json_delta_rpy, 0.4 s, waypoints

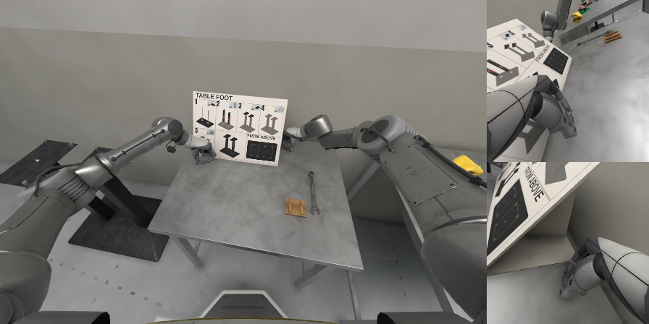R 816 -216 752, -4 12 -99, 80 59 4, 4, tips 17 36 121, 19 64 123, 7 47 77, -11 43 68. L 676 169 796, -10 -8 -99, -34 94 -4, 4, tips 17 -36 121, 19 -64 123, 7 -49 67, -11 -47 60. Base. Head 0 48. Camera 135 0 1403, 67 0 -75, 0 -100 0

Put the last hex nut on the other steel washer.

{"right": {"position": {"x": -2.1, "y": -0.7, "z": 6.0}, "grip": 0.00, "thumb": {"thumb_x": 1.0, "thumb_y": 9.0, "thumb_z": -2.0}, "index": {"index_x": 1.3, "index_y": -7.6, "index_z": -2.8}, "middle": {"middle_x": 0.0, "middle_y": 0.1, "middle_z": -4.8}, "ring": {"ring_x": 0.0, "ring_y": 0.6, "ring_z": -5.0}}, "left": {"position": {"x": -0.4, "y": 0.3, "z": 0.2}, "grip": 0.01, "thumb": {"thumb_x": -0.1, "thumb_y": -8.9, "thumb_z": -3.0}, "index": {"index_x": 1.2, "index_y": 8.2, "index_z": -4.0}, "middle": {"middle_x": 0.0, "middle_y": 1.0, "middle_z": 0.8}, "ring": {"ring_x": 0.0, "ring_y": 0.0, "ring_z": -0.1}}, "base": {"forward": 0.6, "left": 0.4, "turn_left": 0.0}, "head": {"pan": -0.2, "tilt": -0.1}}
